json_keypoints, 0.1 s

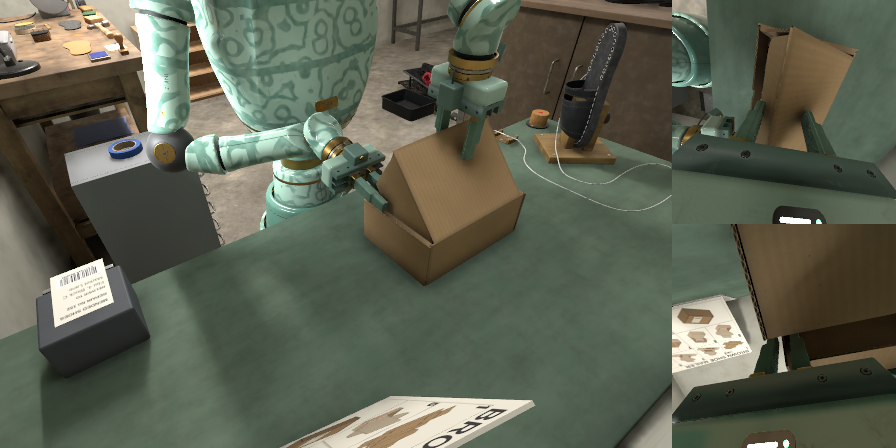R 456 -77 110, 98 3 -21, -3 100 -1, 16. L 474 53 183, -6 1 -100, 100 1 -6, 51. Base. Camera 873 -437 502, -66 41 -63, 55 83 -5
{"right": {"points": [338.7, -80.7, 135.1, 456.6, -95.2, 110.3, 455.5, -59.1, 110.1]}, "left": {"points": [482.2, 52.0, 302.4, 510.1, 53.0, 180.4, 438.9, 52.3, 184.9]}, "base": [0.0, 0.0, 0.000]}

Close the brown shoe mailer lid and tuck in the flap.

{"right": {"points": [338.8, -80.6, 134.8, 456.7, -95.0, 110.1, 455.6, -58.9, 109.9]}, "left": {"points": [482.8, 52.7, 300.9, 510.3, 53.8, 178.9, 440.1, 53.2, 183.4]}}
